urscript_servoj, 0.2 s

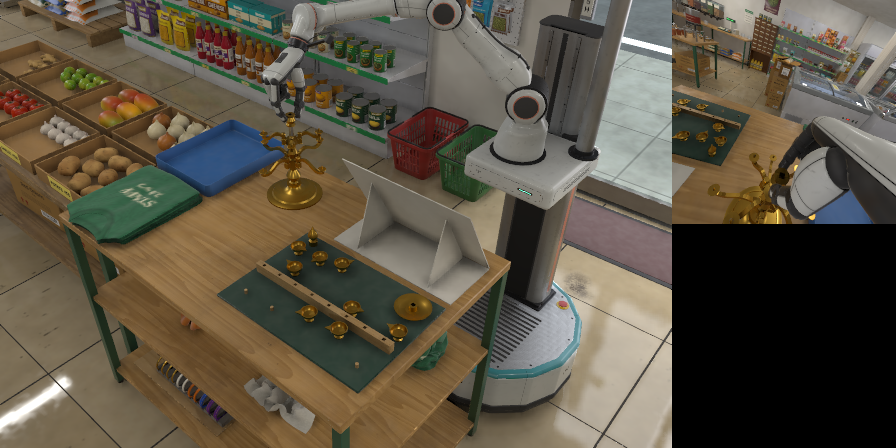R joints 63 40 64 21 79 -86, 520 -531 1113, 8 25 -96, 99 -16 4, 12, tips 22 43 176, 22 89 178, 10 64 89, -14 61 80, -31 59 72. Torso joints 585. Base. Camera 1700 793 2041, -57 -55 -61, -69 73 -1
servoj([1.0966, 0.7036, 1.1201, 0.3641, 1.3856, -1.4997])
rq_move(232)
set_thumb([0.022, 0.043, 0.176])
set_index([0.022, 0.089, 0.178])
set_middle([0.010, 0.064, 0.089])
set_ring([-0.014, 0.061, 0.080])
set_little([-0.031, 0.059, 0.072])
set_torso([0.585])
set_base([0.000, 0.000, 0.0000])

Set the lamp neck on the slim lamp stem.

servoj([1.0964, 0.7108, 1.1456, 0.3859, 1.3499, -1.5038])
rq_move(255)
set_thumb([0.023, 0.055, 0.173])
set_index([0.024, 0.077, 0.175])
set_ring([-0.014, 0.061, 0.079])
set_little([-0.030, 0.059, 0.073])
